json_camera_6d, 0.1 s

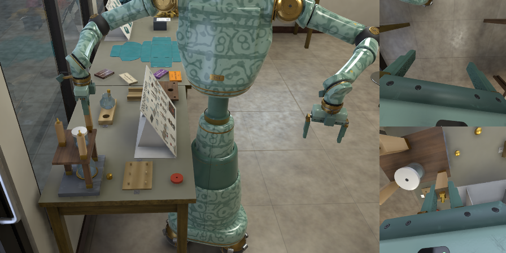R -410 -67 1402, -3 82 58, -9 -58 81, 23. L 483 37 1285, -3 82 58, 98 14 -15, 110. Base. Camera 1051, 3 -82 -58
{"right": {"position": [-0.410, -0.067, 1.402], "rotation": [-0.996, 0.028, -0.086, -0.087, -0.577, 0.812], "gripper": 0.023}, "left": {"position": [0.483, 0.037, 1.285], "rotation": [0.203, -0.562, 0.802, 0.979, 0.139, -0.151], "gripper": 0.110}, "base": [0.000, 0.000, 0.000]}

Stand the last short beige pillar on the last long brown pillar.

{"right": {"position": [-0.410, -0.063, 1.405], "rotation": [-0.996, 0.028, -0.086, -0.086, -0.576, 0.813], "gripper": 0.000}, "left": {"position": [0.483, 0.037, 1.285], "rotation": [0.203, -0.561, 0.802, 0.979, 0.139, -0.151], "gripper": 0.110}, "base": [0.000, 0.000, 0.000]}
